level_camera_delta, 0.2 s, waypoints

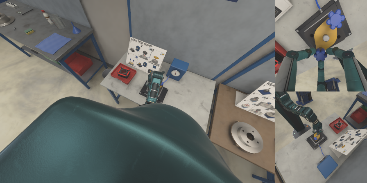R 128 729 417, 0 100 0, -3 0 -100, 35, tips 0 -27 151, 22 13 151, -22 13 151. Base. Camera 903, 0 90 43, 100 0 0

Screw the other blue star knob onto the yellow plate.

R500500494500500500511t500494501i506503501m494503501 B500500500
